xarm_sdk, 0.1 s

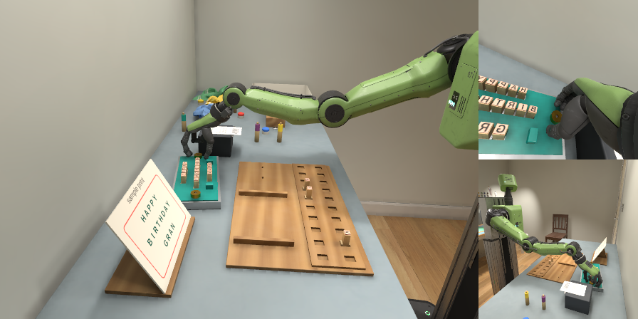R 773 -148 40, 4 9 -100, 99 -11 3, 41, tips 18 18 124, 23 74 125, 6 74 125, -10 40 66. Base. Camera 517 805 482, 12 -90 -42, -99 -14 3
arm.set_servo_cartesian([773.0, -148.0, 40.1, 178.1, -5.4, 83.7])
arm.set_gripper_position(367)
arm.move_thumb(18.0, 17.5, 124.3)
arm.move_index(23.5, 73.9, 125.0)
arm.move_middle(6.2, 74.1, 125.2)
arm.move_ring(-9.9, 40.3, 66.1)
base.move(0.0, 0.0, 0.0)

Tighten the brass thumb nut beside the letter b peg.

arm.set_servo_cartesian([772.9, -148.1, 39.9, 178.0, 0.0, 90.7])
arm.set_gripper_position(376)
arm.move_thumb(16.9, 16.6, 125.3)
arm.move_index(23.4, 73.9, 125.0)
arm.move_middle(6.2, 73.3, 125.2)
arm.move_ring(-10.2, 40.1, 66.0)
